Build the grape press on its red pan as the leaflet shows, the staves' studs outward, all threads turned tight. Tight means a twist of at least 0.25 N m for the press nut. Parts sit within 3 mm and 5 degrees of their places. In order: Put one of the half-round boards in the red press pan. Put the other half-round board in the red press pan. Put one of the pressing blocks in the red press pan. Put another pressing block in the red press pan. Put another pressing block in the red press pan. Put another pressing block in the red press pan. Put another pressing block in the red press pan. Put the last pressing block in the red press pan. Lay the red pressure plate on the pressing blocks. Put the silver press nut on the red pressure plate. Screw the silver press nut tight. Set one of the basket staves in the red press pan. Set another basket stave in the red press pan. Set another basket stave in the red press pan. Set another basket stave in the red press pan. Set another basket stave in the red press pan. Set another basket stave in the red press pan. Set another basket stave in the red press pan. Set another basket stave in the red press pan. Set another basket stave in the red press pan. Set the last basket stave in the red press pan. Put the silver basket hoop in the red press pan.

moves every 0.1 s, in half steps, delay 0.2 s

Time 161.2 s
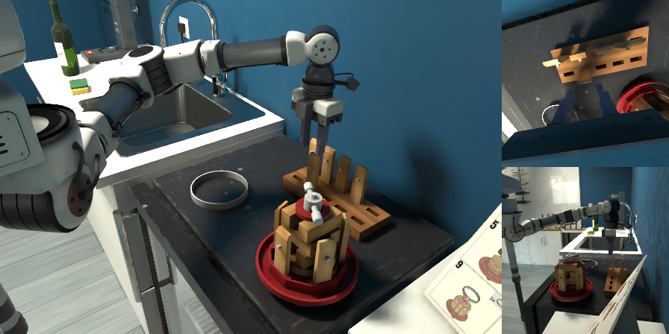C532 R539603434501600500557500418040e449561441

R499538498
R498544501
R500538500
R500526500
hold
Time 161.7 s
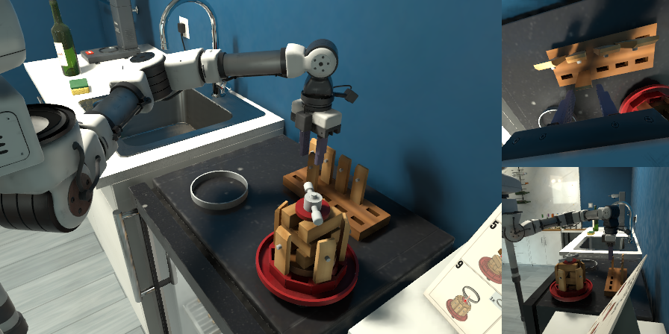C532 R539611434501600500557500418040e449564441

R500504500
hold
R500500500500500500478
hold
hold
hold
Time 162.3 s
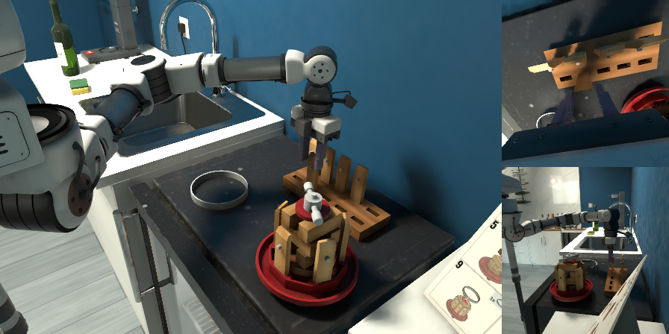C532 R539614434501600500557500418039e448566442

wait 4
R500486500
R500470500
R499452496
R491448488500504500500
R473456465500512500500
